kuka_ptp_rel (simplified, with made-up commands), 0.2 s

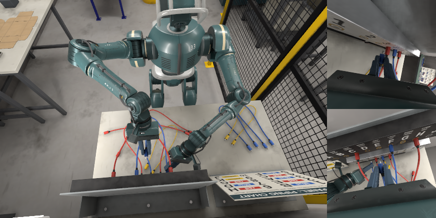R joints 132 33 -123 92 100 -64 54, 579 -178 272, 50 0 -87, -1 -100 0, 14. L joints 74 11 -78 68 75 -45 62, 616 -94 87, 39 -62 -68, -2 -75 66, 14. Torso joints 383. Base. Camera 750 -108 887, -49 1 -87, 7 100 -2

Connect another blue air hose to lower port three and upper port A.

R: PTP_REL {A1 -0.03, A2 -0.03, A3 0.00, A4 -0.05, A5 0.02, A6 0.00, A7 -0.02}
R: GRIP(0.1)
L: PTP_REL {A1 -0.53, A2 0.39, A3 0.23, A4 -0.83, A5 0.34, A6 0.43, A7 -1.10}
L: GRIP(0.0)
